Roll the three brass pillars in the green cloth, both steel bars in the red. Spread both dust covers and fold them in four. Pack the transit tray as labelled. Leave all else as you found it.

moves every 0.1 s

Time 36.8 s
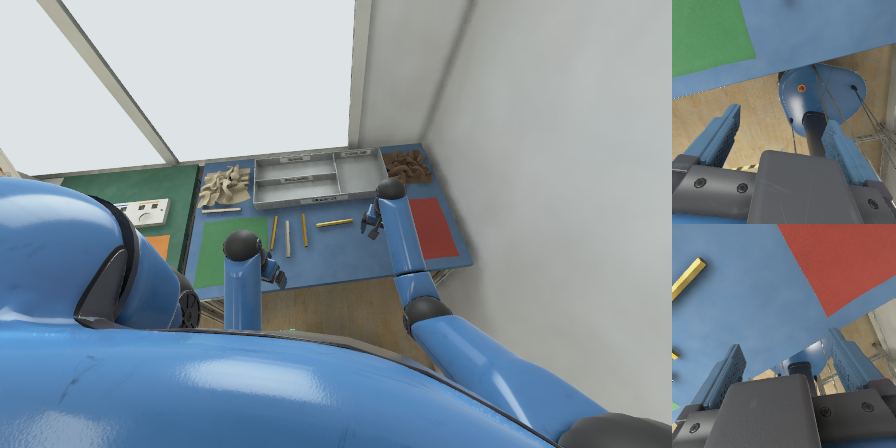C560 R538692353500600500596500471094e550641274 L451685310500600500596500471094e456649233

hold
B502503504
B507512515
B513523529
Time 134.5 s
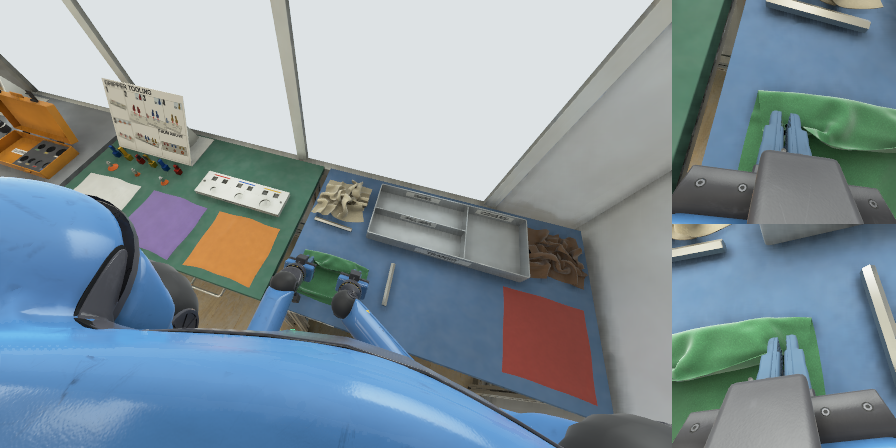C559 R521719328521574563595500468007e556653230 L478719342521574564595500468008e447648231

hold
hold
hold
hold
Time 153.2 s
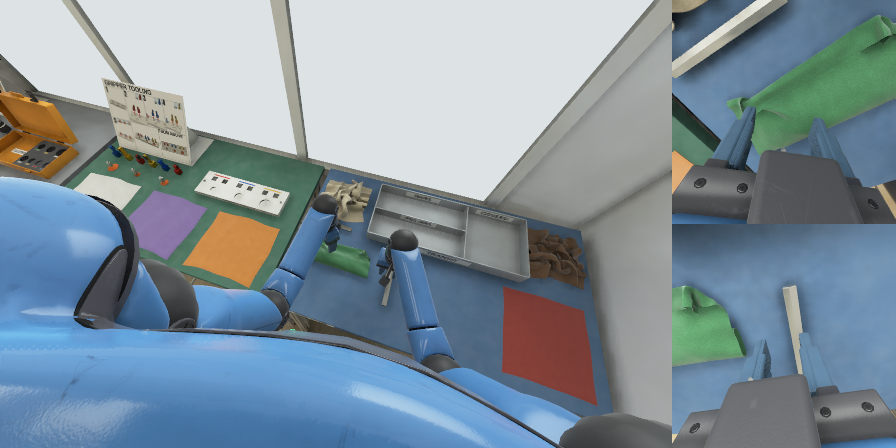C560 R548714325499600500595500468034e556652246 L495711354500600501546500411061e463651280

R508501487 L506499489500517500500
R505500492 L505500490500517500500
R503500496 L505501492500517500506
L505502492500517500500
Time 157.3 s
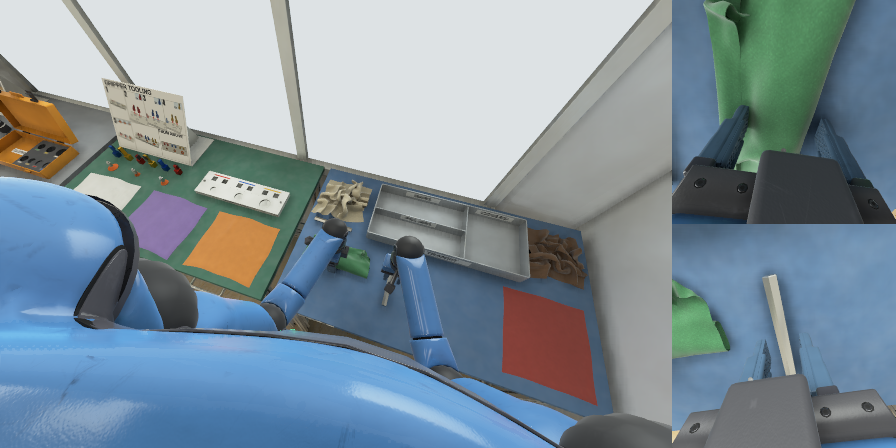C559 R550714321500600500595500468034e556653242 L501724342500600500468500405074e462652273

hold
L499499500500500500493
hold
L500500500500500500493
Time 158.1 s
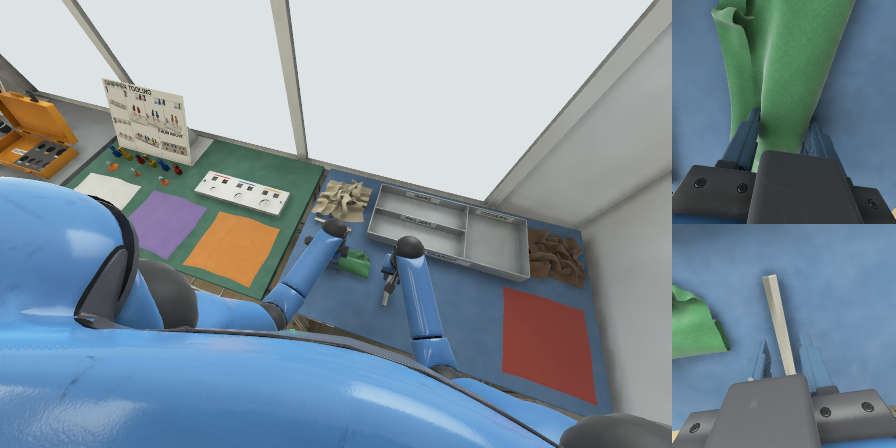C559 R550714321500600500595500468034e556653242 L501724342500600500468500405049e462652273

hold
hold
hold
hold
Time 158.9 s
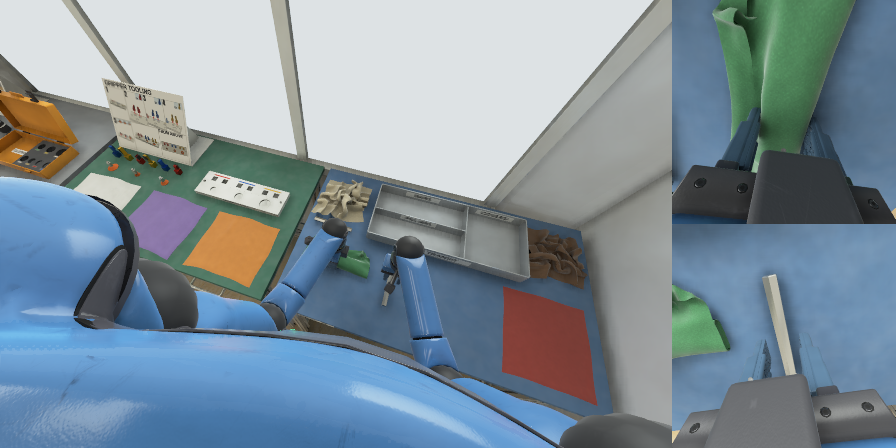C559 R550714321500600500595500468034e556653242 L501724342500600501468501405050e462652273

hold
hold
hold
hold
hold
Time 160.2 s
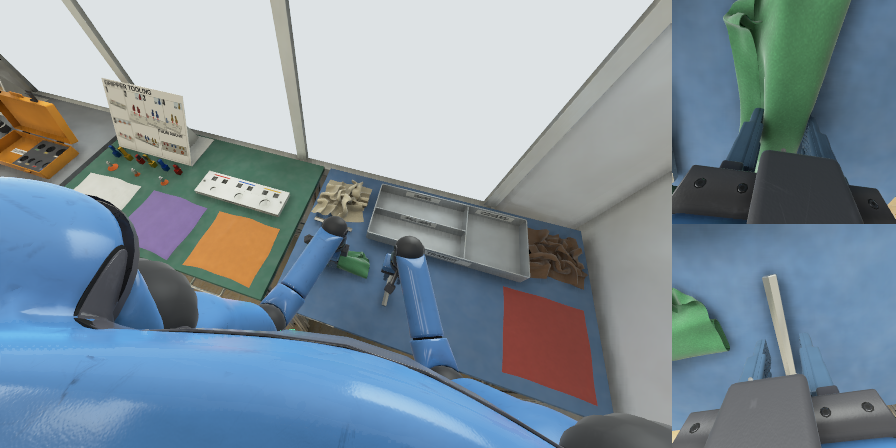C560 R550714321500600500595500468034e556653242 L501721342500600500468500405043e461652273

L498490498500500500493
L496489497
L493488495
L491487493
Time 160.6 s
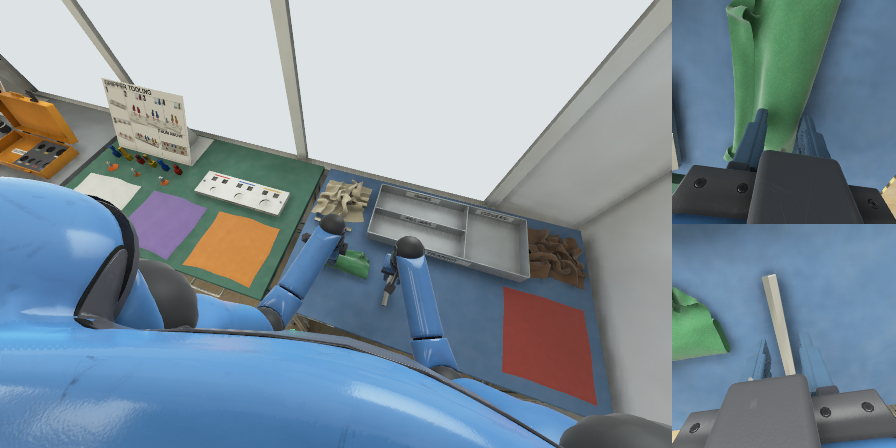C560 R550714321500600500595500468034e556653242 L499716340500600501468501405036e460653270

L490487492500500500493
L494492495
L498498498499500500493
hold
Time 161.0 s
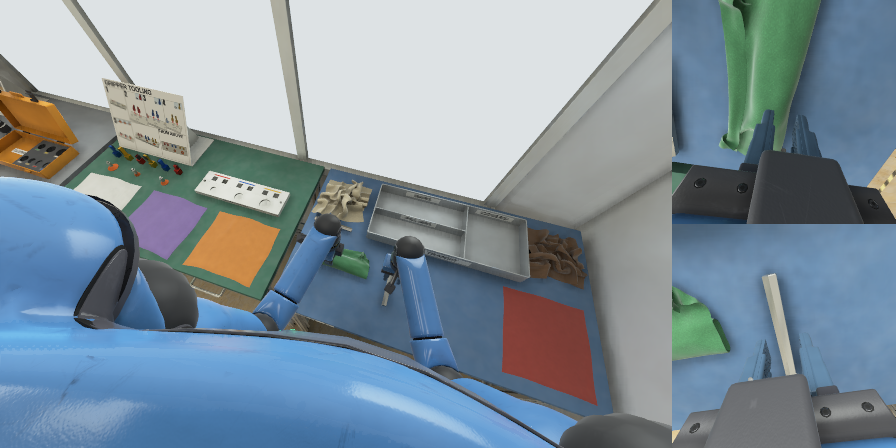C559 R550714321500600500595500468034e557653242 L497712338500600500468500405022e459653268

L500500501500500500493
hold
L500500500500500500494
hold
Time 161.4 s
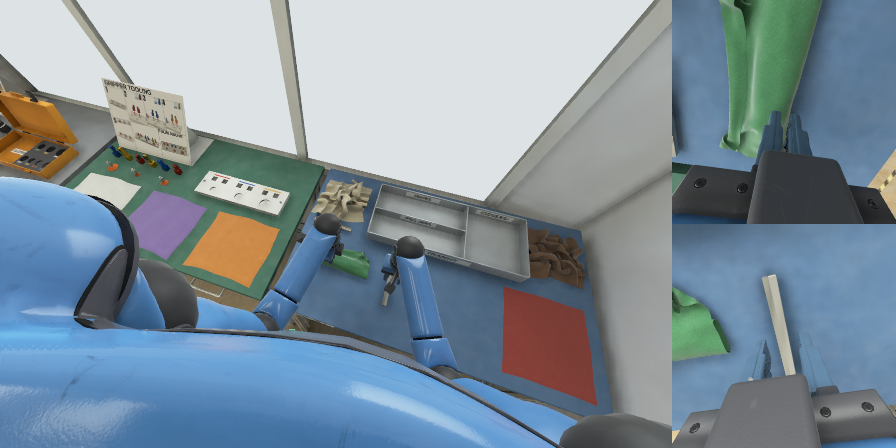C560 R550714321500600500595500468034e556653241 L497712338500600500468500405008e458653268

L500500500500500500497
hold
hold
R499500500500498500500 L499499500
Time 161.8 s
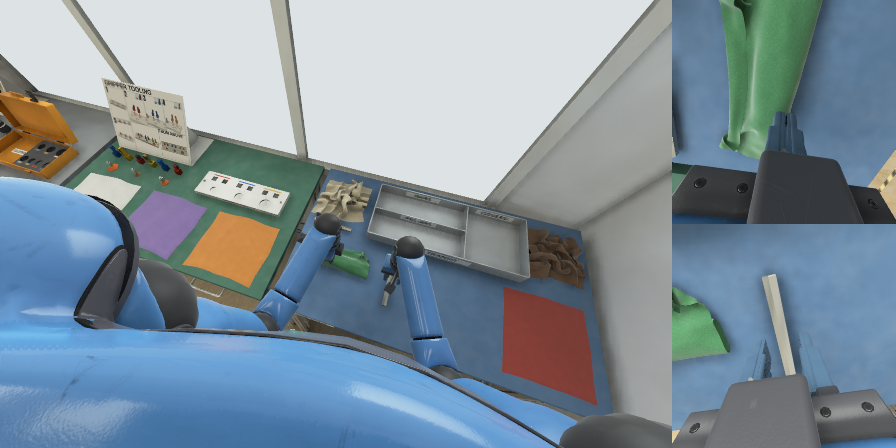C560 R550714321500600500595500469034e556653242 L497712339500600500468500405001e458653268

R498500501500496500503 L498499500500500500508
R496499502500493500500 L496500501
R494499503500489500507 L495500503500500500512
R492499504500486500500 L493500503
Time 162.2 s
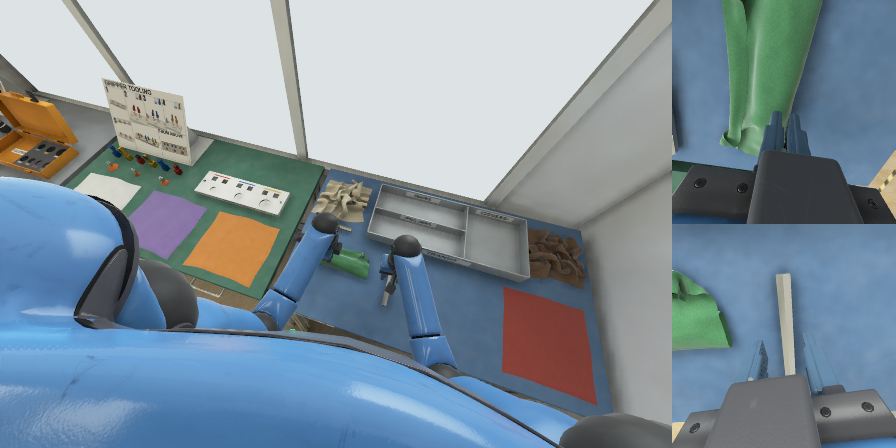C559 R548714322500600499598500482041e556652243 L495712339500600500468500405012e458653268

R491499504500484500503 L492500504500500500513
R490499504500483500500 L492500504
R490500504500482500504 L492499504500500500506
R490500504500482500500 L492499504
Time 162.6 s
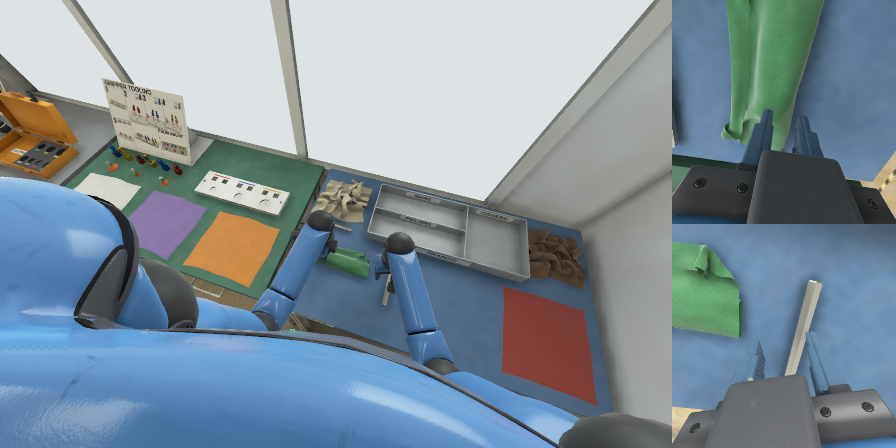C560 R544714324500600499600500508048e555652245 L491712341501600500468500405026e458653268

R490499505500483501504 L492500504500500500507
R490499505500483501500 L492500504
R491499504500483500503 L492500504500500501506
R491499504500482500500 L491500504
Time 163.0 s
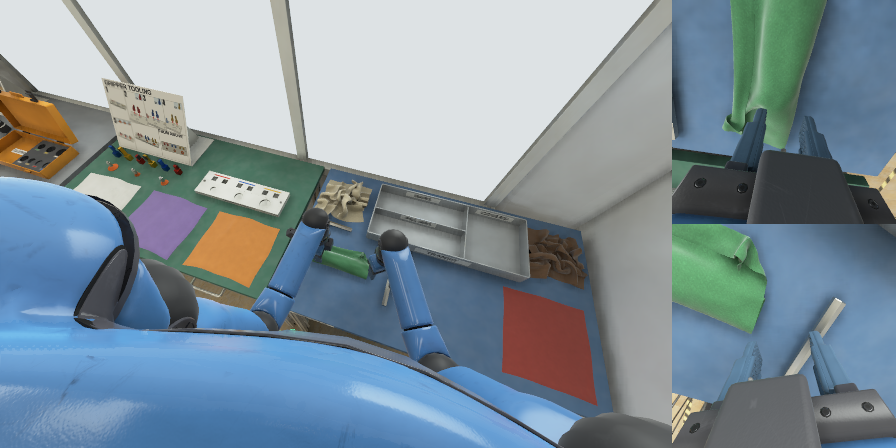C560 R540713326500600499594500534055e554652247 L488712343500600500468500405039e458653269

R490499504500482500504 L491500504500500500507
R490499504501483500500 L492500504
R490499504500483500504 L492499504501500500506
R490499505500483500500 L492499504
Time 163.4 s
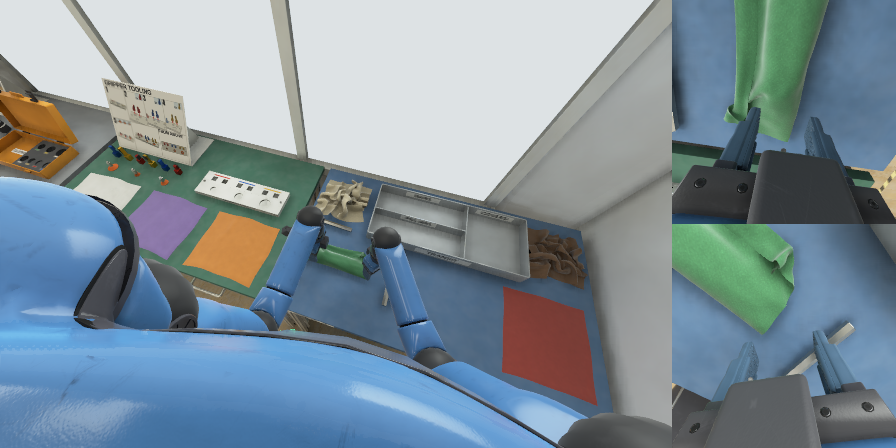C560 R535713328500600499581500558063e553651250 L484712345500600500468501405052e457653269

R490499505500483500503 L492500504500500500507
R491500504500483500500 L492500504
R490500504500482501504 L492500504500500500506
R490499505500482501500 L491500504
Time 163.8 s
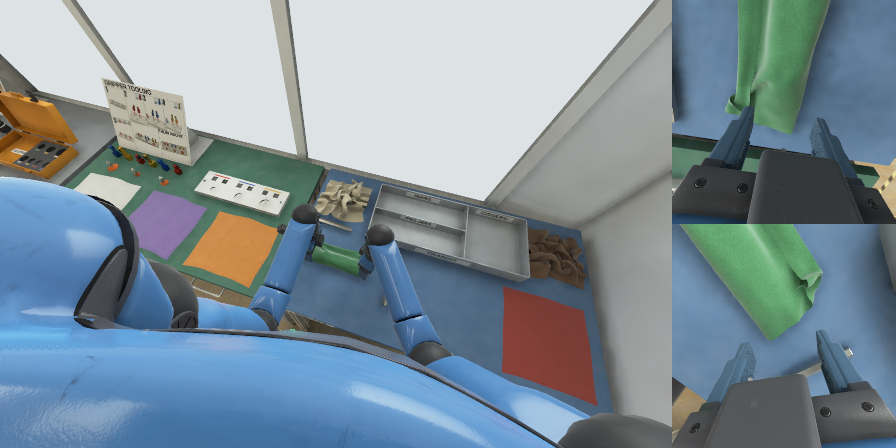C560 R531713330499600499563501578070e551650253 L480712347501600500468500405065e457653270

R490499505500483500506 L491499504500500501507
R491499504501483500500 L492499504
R491500504500483500500 L493500504500500500504
R492502503500486500500 L494502504
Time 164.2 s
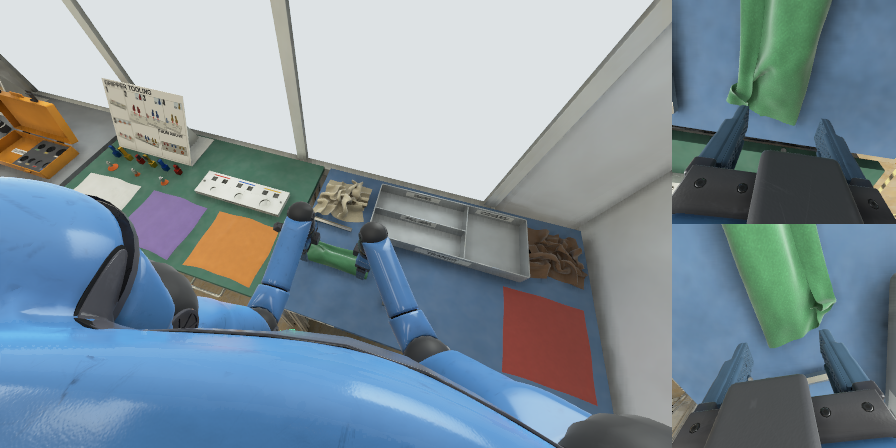C559 R527713332500600499541501591076e550649255 L477712348500600500468500405076e457653271

R494503503500489500500 L495505503
R496506502500493500500 L496507502
R498507501500496500500 L498507501
R499506500 L499506500
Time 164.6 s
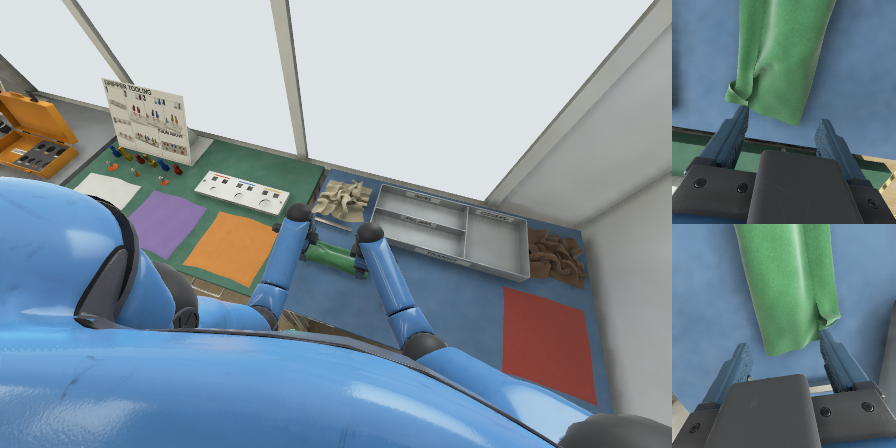C560 R525716333500600499531501595076e549649257 L476715349500600500468500405076e457653271

R499504500 L500504500
R500502500
hold
L500500499
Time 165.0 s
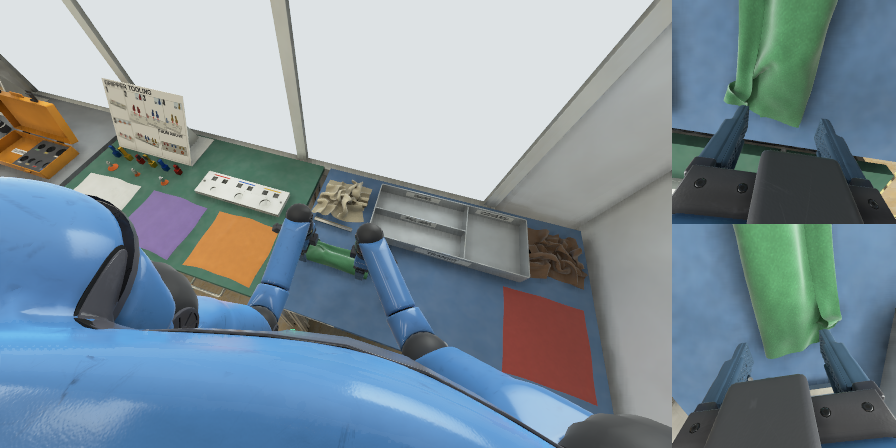C560 R525717333500600499532501595076e549649257 L476716349500600500468500405076e457653272

hold
hold
R500501499 L500501500
R500502499500500500494 L500502500500500500495
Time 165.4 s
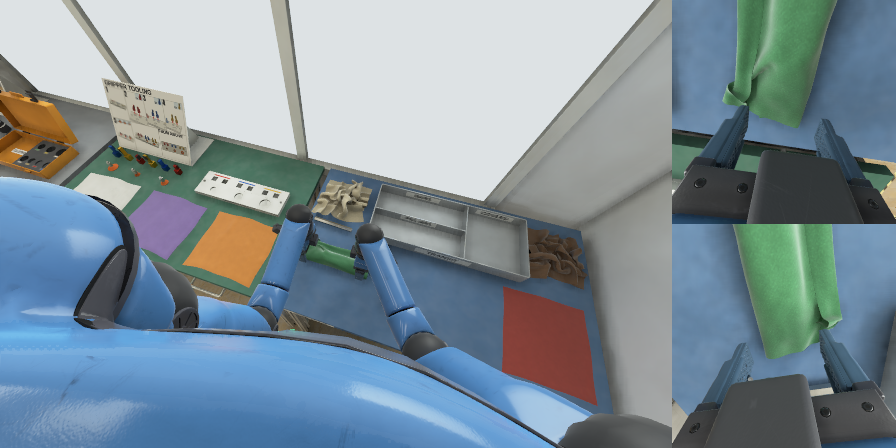C560 R525717333500600499532501595076e549649257 L476717349500600500468500405076e457653271

R500504499 L501504500
R500505499 L501505500
R500505499500500500495 L501505500500500500492
R500505498 L500505500
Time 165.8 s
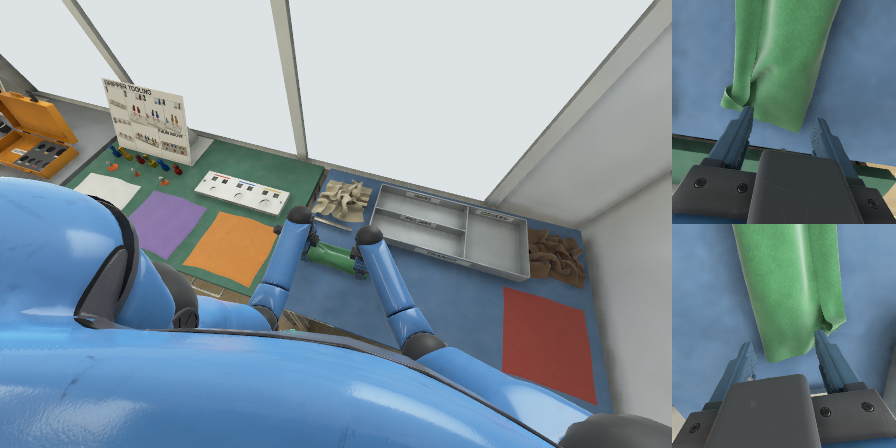C560 R525719332500600499532501595066e549649257 L476719349500600500468500405066e457653272

R500505498 L500505500
R500505499 L501505500
R500505499 L501506500
R500504500 L500506500
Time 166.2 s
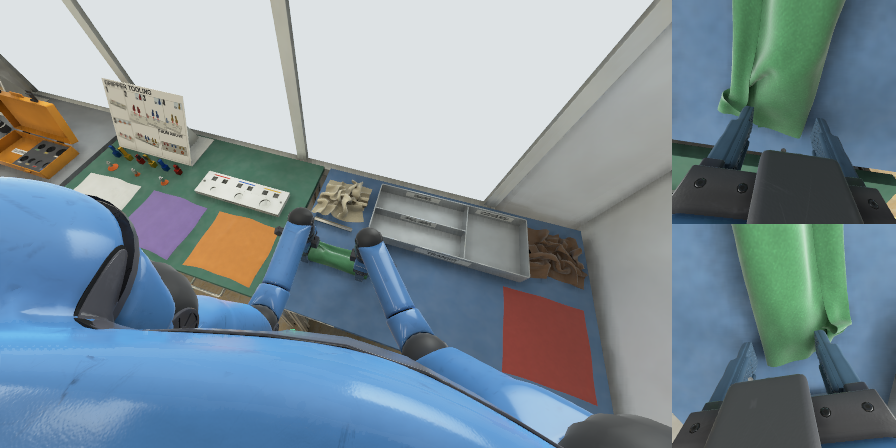C560 R525721332500600499532501595066e549649257 L476721349500600500468500405066e457653272

R500504500 L500505500
R500505500 L500504500
R500505500 L500504500
R500504500 L500504500
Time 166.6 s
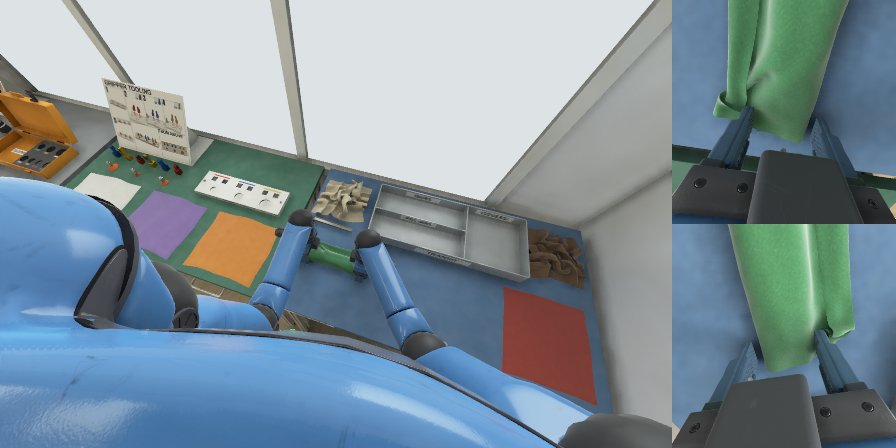C560 R525724332500600499532501595066e549648257 L476724349500600500468500405066e457653272

L500503500
R500501500 L500502499
R500501500
hold
